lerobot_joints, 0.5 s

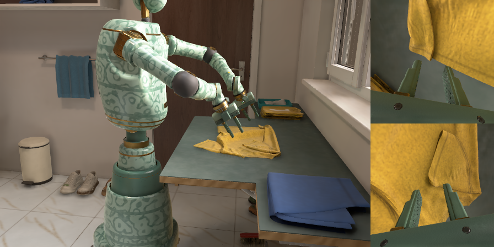R joints 71 33 -96 109 56 -85 22, 491 -104 870, 53 6 -85, 85 1 53, 36. L joints 83 37 -108 94 61 -75 12, 570 223 867, 52 15 -84, -85 -1 -52, 36. Torso joints 356. Base. Camera 501 -1559 1289, -16 95 -26, 99 16 1
{"right_j1.pos": 70.9, "right_j2.pos": 33.0, "right_j3.pos": -96.3, "right_j4.pos": 109.2, "right_j5.pos": 55.5, "right_j6.pos": -85.3, "right_j7.pos": 21.7, "right_grip.pos": 32, "left_j1.pos": 83.2, "left_j2.pos": 36.9, "left_j3.pos": -108.2, "left_j4.pos": 94.3, "left_j5.pos": 61.3, "left_j6.pos": -74.8, "left_j7.pos": 12.0, "left_grip.pos": 32, "t1.pos": 356.5, "forward.pos": 0.0, "left.pos": 0.0, "turn_left.pos": 0.0}

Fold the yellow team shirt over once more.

{"right_j1.pos": 78.5, "right_j2.pos": 35.1, "right_j3.pos": -95.5, "right_j4.pos": 117.3, "right_j5.pos": 76.3, "right_j6.pos": -95.0, "right_j7.pos": 25.0, "right_grip.pos": 32, "left_j1.pos": 89.9, "left_j2.pos": 41.6, "left_j3.pos": -106.4, "left_j4.pos": 103.5, "left_j5.pos": 79.0, "left_j6.pos": -80.4, "left_j7.pos": 7.3, "left_grip.pos": 32, "t1.pos": 356.2, "forward.pos": 0.1, "left.pos": 0.0, "turn_left.pos": 0.0}
